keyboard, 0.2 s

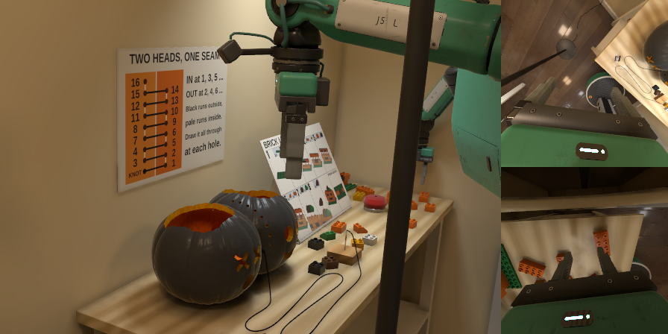R 607 518 2056, 0 100 1, 92 0 -38, 49. L 63 181 802, 0 100 0, -1 0 100, 110. Base. Camera 1345, 1 24 97, 100 -5 0

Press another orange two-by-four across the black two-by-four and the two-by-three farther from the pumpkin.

R> d26 f7 s13 q2
